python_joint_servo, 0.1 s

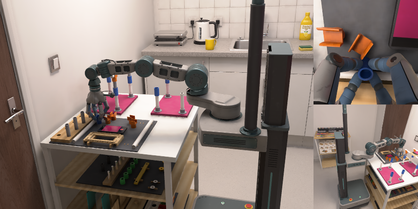R joints 24 -30 70 33 1 76 -44, 760 -12 848, 2 0 -100, 65 76 1, 21, tips 0 -21 156, 20 0 156, 0 20 156, -20 0 156. Torso joints 574. Base. Camera -64 1465 1578, 28 -88 -38, -96 -29 -6
arm.servo_j([0.419, -0.524, 1.228, 0.575, 0.017, 1.319, -0.773])
arm.gripper.move(0.021)
arm.move_thumb(0.000, -0.021, 0.156)
arm.move_index(0.020, 0.000, 0.156)
arm.move_middle(0.000, 0.020, 0.156)
arm.move_ring(-0.020, 0.000, 0.156)
torso.move(0.574)
base.move(0.000, 0.000, 0.000)

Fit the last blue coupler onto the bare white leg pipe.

arm.servo_j([0.416, -0.521, 1.218, 0.575, 0.018, 1.329, -0.774])
arm.gripper.move(0.007)
arm.move_thumb(0.000, -0.006, 0.148)
arm.move_index(-0.005, 0.000, 0.142)
arm.move_middle(0.000, -0.005, 0.142)
arm.move_ring(0.004, 0.000, 0.143)
